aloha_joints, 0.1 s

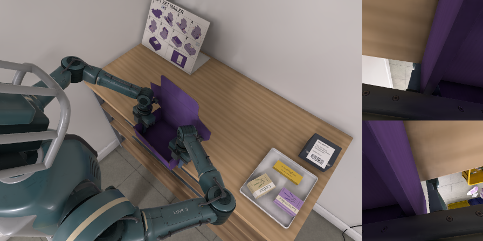R joints 66 31 -92 91 83 -83 63, 397 -116 859, -25 2 -97, -5 -100 -1, 20. L joints 75 29 -104 87 92 -78 54, 408 129 862, -27 1 -96, -7 -100 1, 9. Torso joints 472. Base. Camera 126 -406 1811, 39 38 -84, 68 -74 -2
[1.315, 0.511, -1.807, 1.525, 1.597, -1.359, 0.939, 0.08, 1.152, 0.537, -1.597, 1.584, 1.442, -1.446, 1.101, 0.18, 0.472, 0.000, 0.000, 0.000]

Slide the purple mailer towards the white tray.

[1.310, 0.523, -1.809, 1.531, 1.596, -1.355, 0.934, 0.00, 1.148, 0.529, -1.593, 1.552, 1.487, -1.483, 1.074, 0.16, 0.470, 0.000, 0.000, 0.000]
